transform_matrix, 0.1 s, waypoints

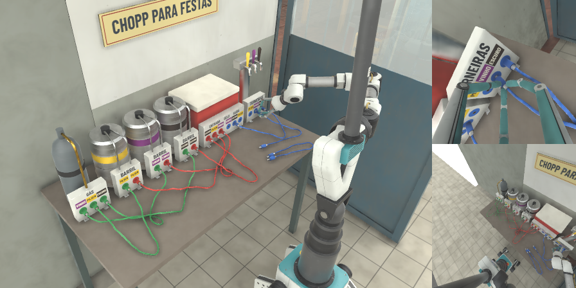R 676 -348 855, 70 0 -72, -72 -3 -70, 10, tips 0 -13 197, 11 6 199, -8 4 199. Base. Camera -389 1072 1973, 56 -56 -61, -70 -71 1
matrix: 0.023 -0.718 0.696 0.676 -1.000 -0.029 0.003 -0.348 0.018 -0.696 -0.718 0.855; gripper: 0.010; thumb: 0.000 -0.013 0.197; index: 0.011 0.006 0.199; middle: -0.008 0.004 0.199
base: 0.000 0.000 0.000

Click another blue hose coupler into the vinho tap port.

matrix: 0.041 -0.717 0.696 0.681 -0.998 -0.059 -0.002 -0.350 0.042 -0.695 -0.718 0.855; gripper: 0.000; thumb: 0.000 -0.010 0.196; index: -0.002 -0.002 0.194; middle: 0.006 -0.002 0.194
base: 0.000 0.000 0.001
